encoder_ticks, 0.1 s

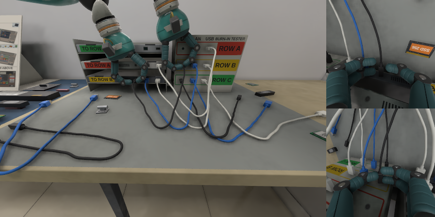R joints 122 34 -89 77 90 -98 -26, 563 -66 92, 10 -35 -93, -5 93 -36, 4, tips 0 -12 130, 12 8 129, -12 9 131. L joints 97 58 -67 94 91 -72 -36, 562 95 42, 9 -30 -95, 7 95 -30, 19, tips 0 19 130, 12 -17 131, -12 -17 131. Torso joints 392. Base. Head 0 29. Camera 185 0 145, 88 0 -48, 0 -100 0
3442,2434,1040,2923,3067,934,1753,4,0,-12,130,12,8,129,-12,9,131,3153,2704,1289,3121,3084,1234,1637,19,0,19,130,12,-17,131,-12,-17,131,392,0,0,2048,2047,2373

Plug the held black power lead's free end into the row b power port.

3443,2428,1040,2896,3059,937,1732,0,0,8,114,12,-7,120,-12,-9,119,3153,2701,1289,3113,3086,1234,1632,18,0,19,130,12,-17,131,-12,-17,131,392,0,0,2048,2047,2374
